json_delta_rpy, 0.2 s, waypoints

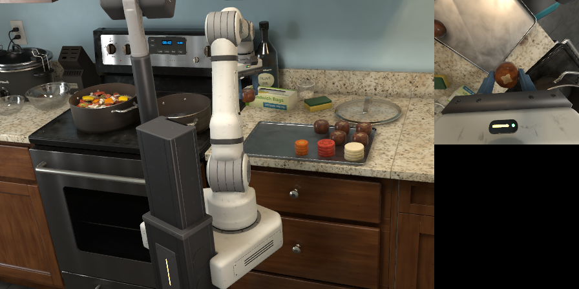R 458 274 169, -1 -1 -100, -92 38 0, 51. Base. Camera -996 -1084 923, 62 66 -43, 69 -71 -10

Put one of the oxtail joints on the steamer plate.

{"arm": {"position": {"x": -19.3, "y": 51.9, "z": 0.1}, "rotation": {"roll": 0.3, "pitch": 0.2, "yaw": 0.0}, "grip": 0.44}, "base": {"forward": 0.3, "left": 0.0, "turn_left": 0.0}}
